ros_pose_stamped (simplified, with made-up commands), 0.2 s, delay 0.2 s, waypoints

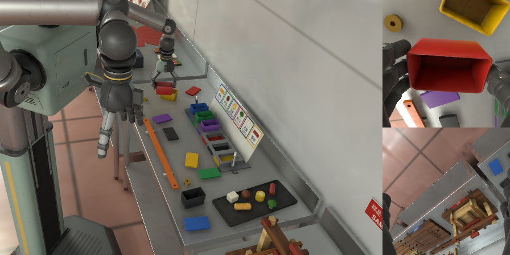R 456 -309 548, 0 0 -100, 0 100 0, 126, tips 0 -75 145, 23 74 147, 0 74 147, -23 74 147. L 203 668 119, 0 1 -100, 92 39 0, 81, tips 0 52 145, 23 -46 147, 0 -46 147, -23 -46 147. Base. Camera 797 -956 1101, -20 79 -58, 94 32 11
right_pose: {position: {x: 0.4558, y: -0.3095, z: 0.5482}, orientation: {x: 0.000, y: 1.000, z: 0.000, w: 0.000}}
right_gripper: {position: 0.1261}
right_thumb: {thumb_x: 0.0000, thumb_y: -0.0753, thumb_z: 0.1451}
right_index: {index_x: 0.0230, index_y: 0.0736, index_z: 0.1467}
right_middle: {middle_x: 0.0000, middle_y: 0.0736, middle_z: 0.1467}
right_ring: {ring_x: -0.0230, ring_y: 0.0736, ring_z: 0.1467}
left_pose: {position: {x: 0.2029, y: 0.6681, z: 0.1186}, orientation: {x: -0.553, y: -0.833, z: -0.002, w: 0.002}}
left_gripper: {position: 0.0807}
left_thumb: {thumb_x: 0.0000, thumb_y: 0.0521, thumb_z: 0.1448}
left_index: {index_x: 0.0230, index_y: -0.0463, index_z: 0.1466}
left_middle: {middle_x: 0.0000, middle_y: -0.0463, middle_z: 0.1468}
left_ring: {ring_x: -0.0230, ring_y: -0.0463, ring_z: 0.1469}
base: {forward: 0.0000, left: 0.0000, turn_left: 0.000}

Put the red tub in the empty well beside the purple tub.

right_pose: {position: {x: 0.4556, y: -0.3097, z: 0.5490}, orientation: {x: 0.000, y: 1.000, z: 0.001, w: 0.001}}
left_pose: {position: {x: 0.3037, y: 0.6150, z: 0.1237}, orientation: {x: -0.514, y: -0.858, z: -0.001, w: -0.001}}
left_gripper: {position: 0.0668}
left_thumb: {thumb_x: 0.0000, thumb_y: 0.0416, thumb_z: 0.1449}
left_index: {index_x: 0.0230, index_y: -0.0393, index_z: 0.1464}
left_middle: {middle_x: 0.0000, middle_y: -0.0396, middle_z: 0.1468}
left_ring: {ring_x: -0.0230, ring_y: -0.0396, ring_z: 0.1468}
base: {forward: 0.0001, left: -0.0005, turn_left: -0.001}
